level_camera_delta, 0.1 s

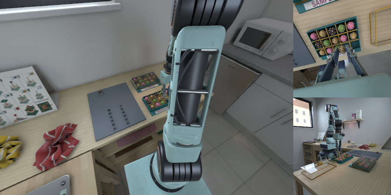R 131 533 501, 0 100 0, 89 0 45, 27. Base. Camera 626, 0 75 66, 100 0 0

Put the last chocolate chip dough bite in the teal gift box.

R519511498500500499499
